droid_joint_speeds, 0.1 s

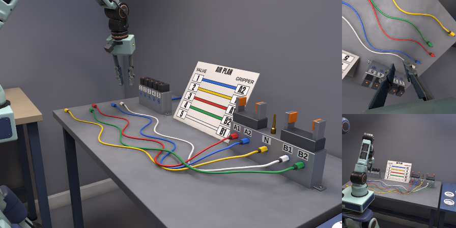R joints -1 31 20 100 -5 39 -27, 554 195 149, 16 19 -97, -74 67 0, 30. Torso joints 393. Base. Camera 19 -992 422, 51 80 -31, 84 -54 0

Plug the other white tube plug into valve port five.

[-0.10, 0.37, 0.18, -0.46, -0.14, 0.21, -0.45, 0.79, 0.000, 0.000, 0.000, 0.00]
